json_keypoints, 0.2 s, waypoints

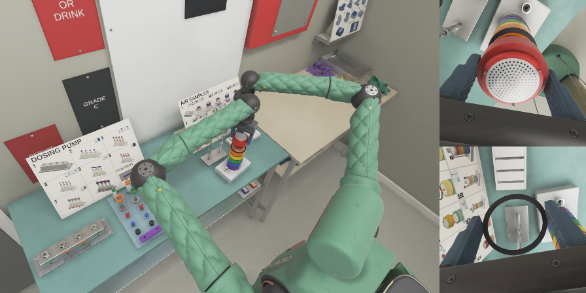R 774 -380 240, 0 -1 -100, -99 -15 0, 75. L 652 -257 240, 0 0 -100, -92 -38 0, 75. Base. Camera 130 460 1152, 44 -49 -75, -64 -76 12
{"right": {"points": [773.1, -378.5, 360.1, 820.3, -372.7, 240.1, 726.7, -387.2, 240.0]}, "left": {"points": [652.7, -256.8, 360.3, 608.1, -275.0, 240.5, 696.1, -238.5, 240.1]}, "base": [0.0, 0.0, 0.000]}

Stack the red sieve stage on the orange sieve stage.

{"right": {"points": [773.4, -378.4, 359.9, 819.1, -372.9, 239.9, 728.4, -386.9, 239.8]}, "left": {"points": [651.6, -256.6, 351.1, 611.3, -273.0, 231.0, 692.6, -240.1, 231.2]}}
